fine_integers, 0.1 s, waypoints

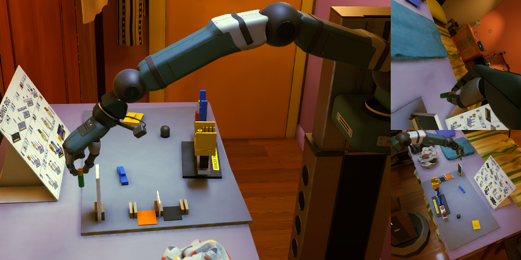R 143 -764 188, -23 -10 -97, 41 -91 0, 1, tips 16 37 124, 16 60 125, 6 45 62. Base. Camera 1286 -639 885, -88 11 -46, 10 99 4
14298,-76428,18826,29991,6482,-3776,67,1640,3666,12423,1575,5982,12529,641,4483,6237,0,0,0

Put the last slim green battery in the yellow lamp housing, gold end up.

12824,-74220,21506,29899,6612,-3796,0,1640,4566,12123,1759,4994,12212,638,4488,6231,57,0,-2
